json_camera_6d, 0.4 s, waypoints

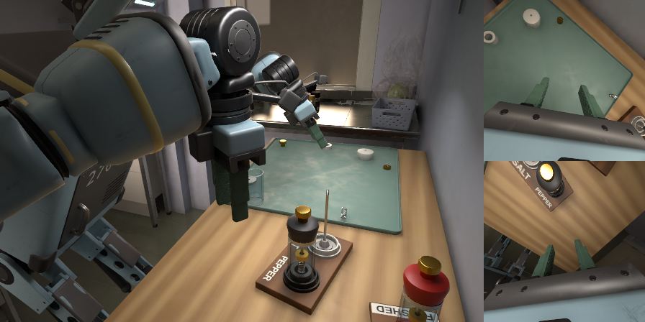R -15 58 442, 5 91 41, 48 33 -81, 39. L 209 -61 879, 55 75 37, 9 39 -91, 58. Base. Camera 1272, -5 -91 -41
{"right": {"position": [-0.015, 0.058, 0.442], "rotation": [0.877, -0.237, 0.418, 0.478, 0.334, -0.813], "gripper": 0.039}, "left": {"position": [0.209, -0.061, 0.879], "rotation": [0.833, -0.531, -0.152, 0.085, 0.395, -0.915], "gripper": 0.058}, "base": [0.000, 0.000, 0.000]}

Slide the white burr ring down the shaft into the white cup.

{"right": {"position": [-0.014, 0.058, 0.442], "rotation": [0.877, -0.236, 0.419, 0.478, 0.334, -0.813], "gripper": 0.039}, "left": {"position": [0.257, -0.090, 1.011], "rotation": [0.798, -0.603, 0.023, 0.306, 0.372, -0.876], "gripper": 0.058}, "base": [0.000, 0.000, 0.000]}
